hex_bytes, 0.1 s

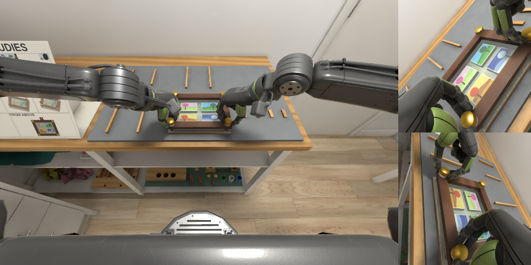R 98 378 326, 0 100 0, -80 0 60, 21, tips 15 29 124, 24 65 125, 6 65 126, -10 40 66, -21 39 60. L -96 381 326, 0 100 -1, -38 -1 -92, 22, tips 15 -29 124, 24 -66 125, 6 -65 125, -10 -41 66, -21 -39 60. Base. Head 0 54. Camera 456, 0 81 59, 100 0 0

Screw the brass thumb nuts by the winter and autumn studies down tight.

80580180480D816800EE97FF86B7E78008008008007C57EB8017FF7EE7FC7FF7EE800800800800800800C428008008008017CF802800800800800800800800800800800800800800800
